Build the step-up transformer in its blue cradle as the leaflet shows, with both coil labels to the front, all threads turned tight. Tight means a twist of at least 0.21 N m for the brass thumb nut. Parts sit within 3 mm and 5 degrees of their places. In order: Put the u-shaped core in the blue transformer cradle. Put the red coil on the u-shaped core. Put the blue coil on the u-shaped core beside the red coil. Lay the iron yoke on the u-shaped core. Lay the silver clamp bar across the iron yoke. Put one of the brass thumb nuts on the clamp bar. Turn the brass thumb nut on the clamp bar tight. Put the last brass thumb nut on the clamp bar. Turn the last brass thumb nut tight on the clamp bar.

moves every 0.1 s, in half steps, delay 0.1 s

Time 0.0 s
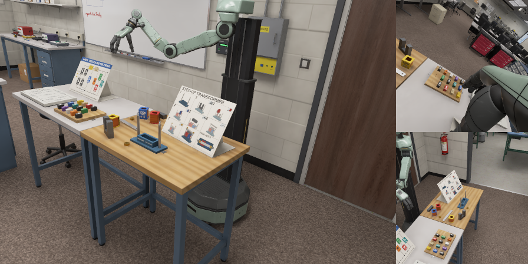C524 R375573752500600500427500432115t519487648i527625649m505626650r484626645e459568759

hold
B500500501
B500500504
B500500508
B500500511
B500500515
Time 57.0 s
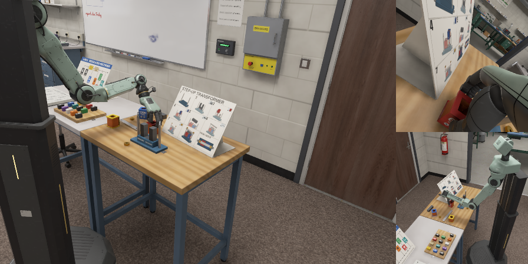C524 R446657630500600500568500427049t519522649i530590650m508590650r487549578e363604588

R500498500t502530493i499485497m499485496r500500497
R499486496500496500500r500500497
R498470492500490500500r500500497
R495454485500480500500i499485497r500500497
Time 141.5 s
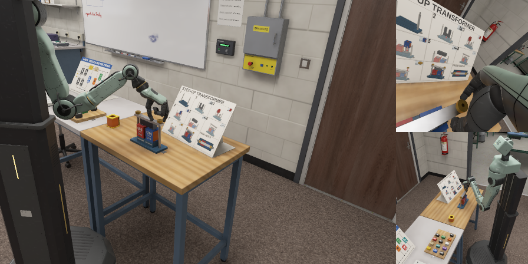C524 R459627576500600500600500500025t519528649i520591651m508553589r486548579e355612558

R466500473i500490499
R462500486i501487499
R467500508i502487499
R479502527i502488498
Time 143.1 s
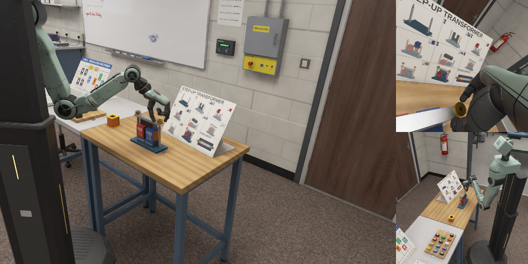C524 R462627576501600501598499522022t519528649i520585650m508553589r486548579e358612556

R500500500501448496500
R499502498503452497500
R499502498502470499500
R500500500
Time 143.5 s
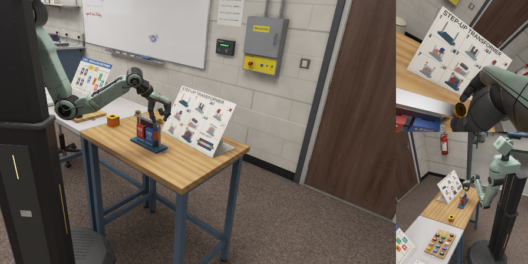C524 R462627576504600502583496556022t519528649i520585650m508553589r486548579e361611553

hold
hold
R500500500502522499500
R500502500502538499500
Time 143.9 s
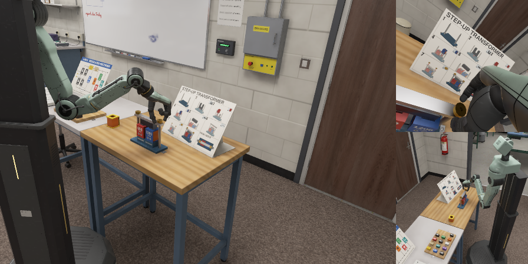C524 R462627576504600502583496555022t519528649i520585650m508553589r486548579e362611553

R498502501500526500500
hold
hold
hold
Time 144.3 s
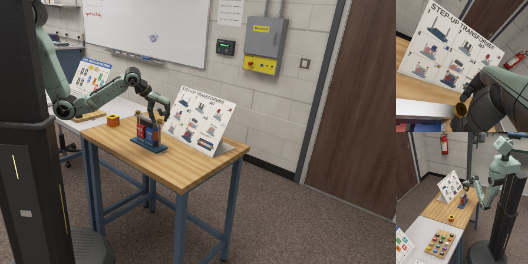C524 R462628576504600502591495541022t519528649i520585650m508553589r486548579e358612554

hold
Rt500502500i500498500
Rt501505500i501495500
Ri501495500
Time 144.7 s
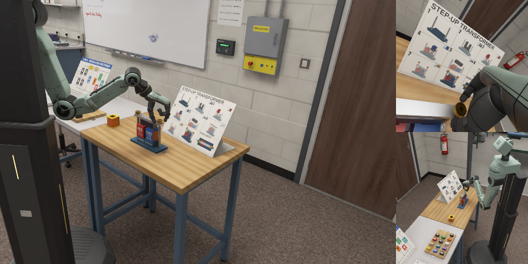C524 R462628576504600502591495541021t519529649i520584650m508553589r486548579e358612554

R500500500500502500500t500504500i500495500
Rt500504500i500495500
Rt500504500i501495500
Rt500499500i501495500
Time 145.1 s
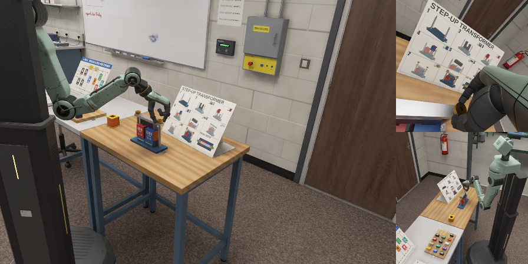C524 R462628576504600502591495541013t520533649i520578650m508553589r486548579e358612554

Rt500505499i501494499
Rt501516496i502484495m500500497r500500497
R500500500t503527491i504475490m500500496r500500496
Rt503529490i505473489
Rt503530490i505472489m500500496r500500497
R500498500500502500500t503529490m500500496r500500497
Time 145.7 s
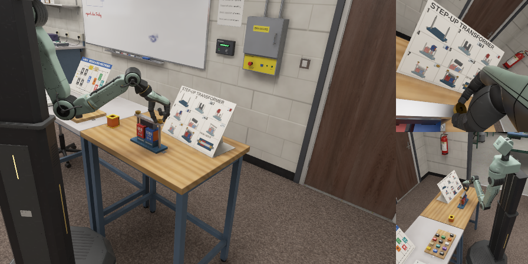C524 R462628576504600502591496541010t520535648i522575650m508553586r487548576e358612554

R500500500500514500500m500500496r500500497
R502500499498528501500m500500496r500501497
R502498499498536499500m500500496r500501497
R501498498499538498500
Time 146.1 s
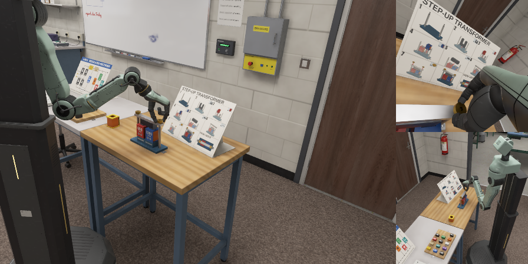C524 R462628576504600501595496530010t518535648i522575650m508553581r487549572e357612555

R501500498500536500500t507529490m500500497r500501497
R501500498500536500500
R501498496499536498500t510529490m500501498r500501498
R501498496499536498500
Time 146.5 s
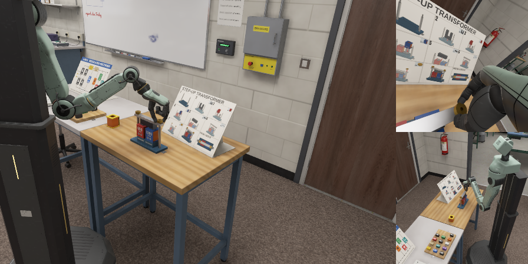C524 R462628576504600500600496503009t515535648i522574650m508553577r486550569e355612557

R501500496498538501500
R501500498498538501500t513530490i503474490r500501499
R499498496500538500500
R499498496500538500500t518530490
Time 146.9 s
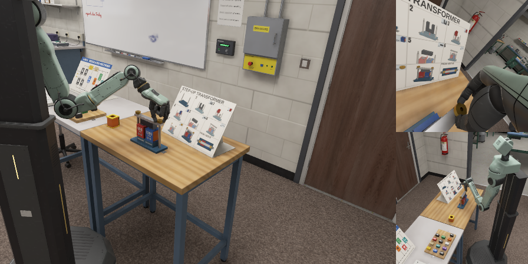C524 R462628576505600499597495476009t511535648i523574650m508554576r486551568e356612560

R499498496500538500500
R497498497501538502500t523530490
R497498497501530502500t526531490
R497498497501522502500
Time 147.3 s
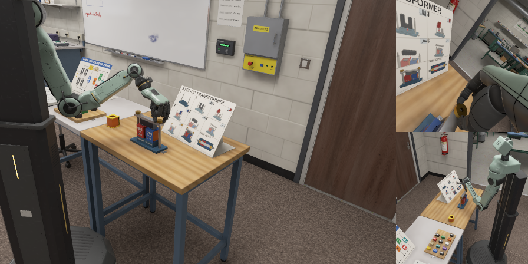C524 R463628576504600498587495451008t505536647i525573650m508554576r486552567e359611563

R499498504502516499500
R503498510500514500500t523529489
R504498513500512500500
R504498513502512499500
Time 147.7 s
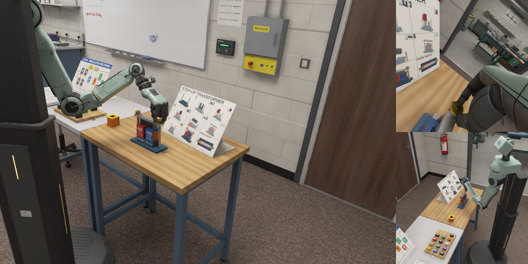C524 R461628574503600497580495440006t512538647i523573650m508554576r486552567e361610564

hold
R506498513502504499500
hold
hold
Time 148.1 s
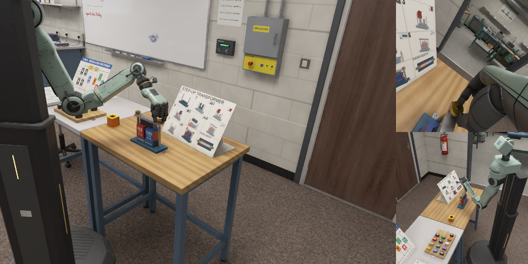C524 R461628574503600496577495437005t511539647i523573650m508554576r486552567e362610565

R501502504500500500500
hold
hold
Rt506525491i504474489
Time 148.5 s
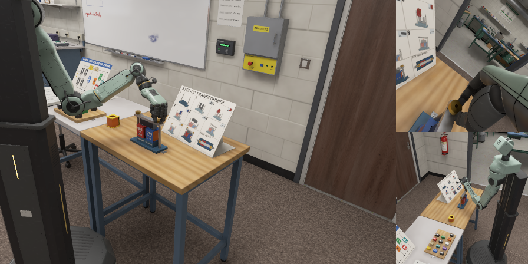C524 R460628573502600495577495437002t516541647i522571649m508554576r486552567e361610565

hold
hold
hold
Rt508519494i504479492
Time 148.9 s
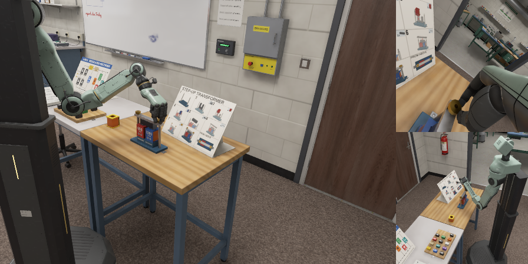C524 R461628573502600495577495436000t513544646i522568649m508554576r486552567e361610565

Rt504509498i502490497
Rt500499500i500500499
Ri499500500
Rt501499499i500500499
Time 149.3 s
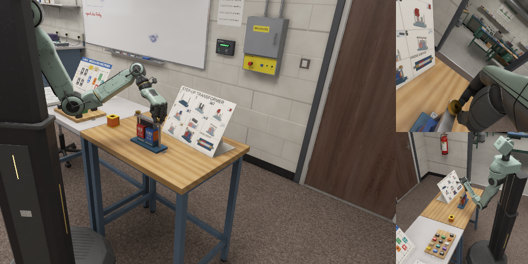C524 R461628573503600496576495436000t511544646i522570649m508554576r486552567e361610565

Rt503499500
Rt504499500i500499499
Rt506494501i500503499m500499502r500499502
Rt509488502i499509500m500500502r500498506
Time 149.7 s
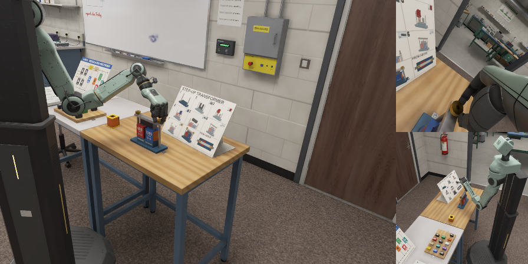C524 R461628574503600496577495436004t509541646i521574649m508554576r486552567e361610565

Rt511486502i498511500m500499508r500497509
Rt514486503m500499505r500498508
Rt516488503i500503501m500500507r500499506
Rt517491502m499500507
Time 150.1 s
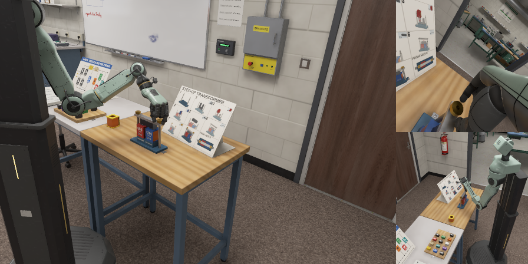C524 R461628574503600496577495436020t512529647i520585649m508553582r487548576e361610565

R504500513504476499500t517493502m500500503r500500502
R505498517504444499500t518495501i500499500m500500503
R505498517502428499500t519496501m500500502r500500501
R504500511502426499500
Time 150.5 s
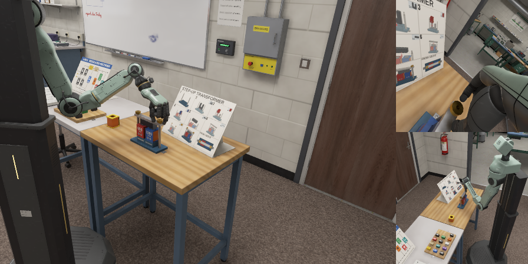C524 R462628574503600497589496454027t516523649i520585650m508552587r487548579e358611562

R502500508504428499500t514502500
R502500506504430499500t509504500
R501502502502430499500t506505500
R500500500502430499500t503505500
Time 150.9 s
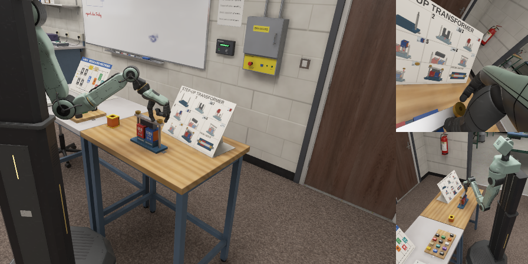C524 R462627576504600500599496509028t531522649i520585650m508552589r487548580e355612557

R499500498502430499500t499504500
R501500496501428502500t490503500
R501500498501440502500t487502500
R502500499502468499500t489501500
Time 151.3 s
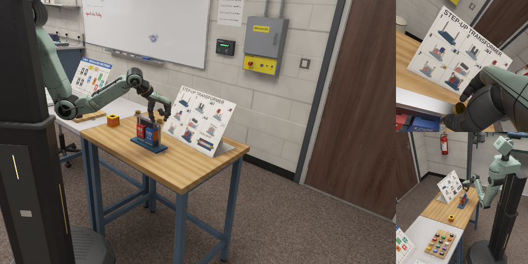C524 R462628576504600502580496560023t531527649i520585650m508552589r487548580e362610553

Rt495500499
hold
hold
Rt499500500
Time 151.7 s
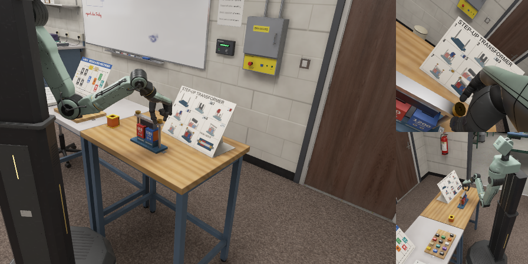C524 R462628576504600503570495571022t520528649i520585650m508552589r487548580e365609552

R500500500
R500500500
hold
hold
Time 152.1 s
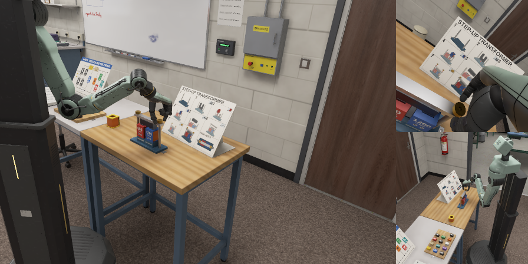C524 R462628576504600503571495571022t519528649i520585650m508552589r487548580e365609552

Rt500501500i500498500
Rt500504500i500495500
Rt500505500i500494500
Ri500494500
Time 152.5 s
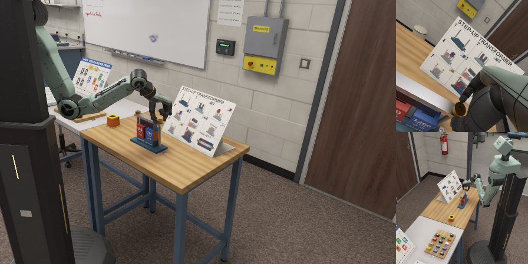C524 R462628576504600503571495571018t520530649i520582650m508552589r487548580e365609552

Rt500504500i501494500
Rt500499500i501494500
Rt500500499i500498500
R500502500t501509498i501490497m500500499r500500499
Rt502520495i503480493m500500496r500500496
